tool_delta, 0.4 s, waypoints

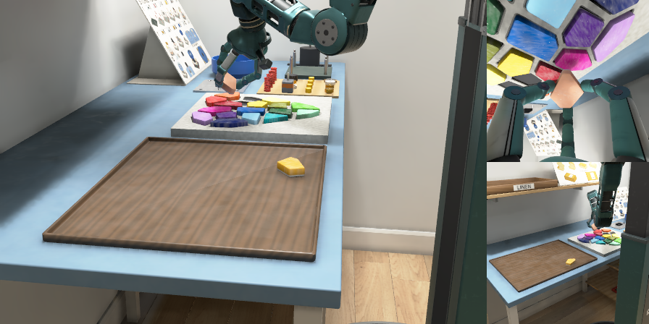R -39 292 1495, -44 83 33, -90 -43 -12, 48, tips 0 -32 152, 28 16 152, -28 16 153. Base. Camera 395, 0 32 95, 100 0 0

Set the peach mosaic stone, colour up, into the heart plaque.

R475437506526550445485t500506499i494497498m508495498 B501500500
